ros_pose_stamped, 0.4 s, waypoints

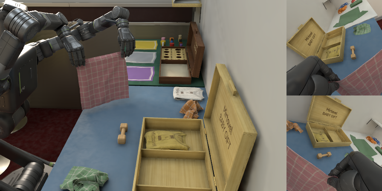R 389 30 1074, 15 0 -99, 67 -73 11, 0, tips 18 43 125, 22 52 126, 4 46 123, -13 47 122, -27 49 109. L 572 157 1073, -5 -14 -99, -45 89 -10, 0, tips 14 -46 123, 21 -52 126, 3 -46 125, -13 -47 121, -28 -49 109. Base. Camera 792 -1196 1561, -8 88 -47, 100 8 -1
right_pose: {position: {x: 0.3892, y: 0.0296, z: 1.0736}, orientation: {x: 0.928, y: 0.365, z: 0.071, w: 0.029}}
right_gripper: {position: 0.0000}
right_thumb: {thumb_x: 0.0183, thumb_y: 0.0431, thumb_z: 0.1247}
right_index: {index_x: 0.0221, index_y: 0.0522, index_z: 0.1263}
right_middle: {middle_x: 0.0041, middle_y: 0.0465, middle_z: 0.1235}
right_ring: {ring_x: -0.0126, ring_y: 0.0471, ring_z: 0.1215}
right_little: {little_x: -0.0275, little_y: 0.0491, little_z: 0.1094}
left_pose: {position: {x: 0.5717, y: 0.1566, z: 1.0733}, orientation: {x: 0.230, y: -0.970, z: 0.061, w: 0.041}}
left_gripper: {position: 0.0000}
left_thumb: {thumb_x: 0.0138, thumb_y: -0.0457, thumb_z: 0.1234}
left_index: {index_x: 0.0214, index_y: -0.0518, index_z: 0.1261}
left_middle: {middle_x: 0.0026, middle_y: -0.0456, middle_z: 0.1250}
left_ring: {ring_x: -0.0129, ring_y: -0.0468, ring_z: 0.1213}
left_little: {little_x: -0.0280, little_y: -0.0493, little_z: 0.1087}
base: {forward: 0.0000, left: 0.0000, turn_left: 0.000}

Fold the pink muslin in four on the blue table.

right_pose: {position: {x: 0.4070, y: 0.0038, z: 1.0517}, orientation: {x: 0.931, y: 0.358, z: 0.062, w: 0.024}}
right_thumb: {thumb_x: 0.0199, thumb_y: 0.0754, thumb_z: 0.1074}
right_index: {index_x: 0.0188, index_y: 0.0306, index_z: 0.1164}
right_middle: {middle_x: 0.0050, middle_y: 0.0410, middle_z: 0.1211}
right_ring: {ring_x: -0.0126, ring_y: 0.0470, ring_z: 0.1215}
right_little: {little_x: -0.0275, little_y: 0.0496, little_z: 0.1093}
left_pose: {position: {x: 0.5901, y: 0.1312, z: 1.0513}, orientation: {x: 0.237, y: -0.969, z: 0.053, w: 0.036}}
left_thumb: {thumb_x: 0.0197, thumb_y: -0.0754, thumb_z: 0.1074}
left_index: {index_x: 0.0189, index_y: -0.0298, index_z: 0.1165}
left_middle: {middle_x: 0.0046, middle_y: -0.0383, middle_z: 0.1209}
left_ring: {ring_x: -0.0129, ring_y: -0.0466, ring_z: 0.1212}
left_little: {little_x: -0.0279, little_y: -0.0498, little_z: 0.1092}
